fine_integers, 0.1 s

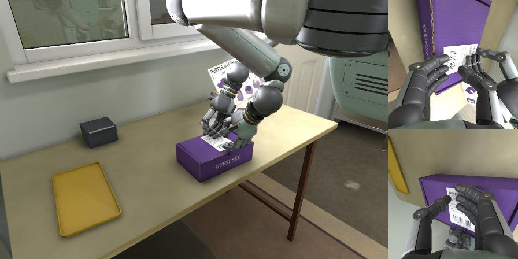R 538 73 99, 7 48 -87, -2 -87 -49, 9, tips 0 -13 145, 23 12 146, 0 13 147, -23 12 147. L 440 68 111, 61 -3 -79, 79 -3 61, 17, tips 0 18 145, 23 -16 147, 0 -17 146, -23 -16 146. Base. Camera -101 609 544, 72 -52 -46, -60 -80 -2
53781,7260,9935,-26328,465,-933,895,0,-1349,14509,2303,1237,14622,0,1316,14694,-2303,1241,14679,43958,6760,11122,18705,18002,6051,1746,0,1833,14469,2303,-1645,14668,0,-1684,14638,-2303,-1631,14635,0,0,0

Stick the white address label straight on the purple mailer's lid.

53658,5776,10530,-26372,442,-995,1411,0,-1377,14476,2303,1251,14618,0,1872,14855,-2303,3142,15131,42747,6879,12197,19048,18355,5561,1719,0,1772,14406,2303,-1665,14704,0,-1659,14641,-2303,-1592,14623,7,-6,-2
